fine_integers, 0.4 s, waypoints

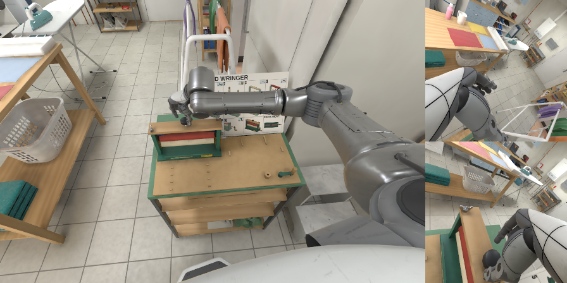R 680 -62 217, 0 -1 -100, 84 55 0, 35, tips 12 12 135, 16 80 135, 7 47 80, -11 43 71. L 590 238 644, 61 -69 -39, -58 -72 37, 104, tips 9 10 133, 25 -112 135, 6 -113 135, -11 -113 131. Base. Head -17 52. Camera 128 -22 755, 59 -18 -79, -29 -96 0
67995,-6236,21725,14939,27612,-104,3535,1220,1198,13459,1609,7960,13515,706,4746,7965,-1064,4321,7084,59039,23780,64395,21353,-4721,11671,10370,877,989,13310,2492,-11247,13485,648,-11254,13532,-1139,-11327,13128,0,0,0,-2990,9021

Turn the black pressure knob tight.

65148,-8375,21747,14959,27591,-69,2474,1407,2210,13357,1603,8008,13521,702,4715,7955,-1067,4386,7043,59063,23969,64351,21349,-4721,11681,10370,877,987,13310,2493,-11248,13484,648,-11251,13532,-1139,-11327,13128,17,47,26,-2987,9015
